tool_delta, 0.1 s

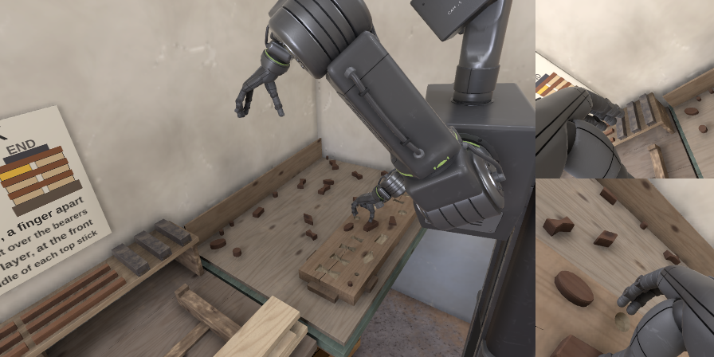R 278 745 1003, -5 100 5, -69 -7 72, 50, tips 12 8 105, 20 70 105, 6 70 105, -8 34 55, -18 33 50. L -40 229 766, 0 100 0, 91 0 -42, 81, tips 13 10 103, 18 -89 104, 3 -90 105, -11 -90 102, -24 -88 86. Base. Camera 837, -5 47 88, 99 11 0

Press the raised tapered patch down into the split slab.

R499498515500500500501t500500500i500500500m500500500r500500499l500500499 L500501500 B500500500
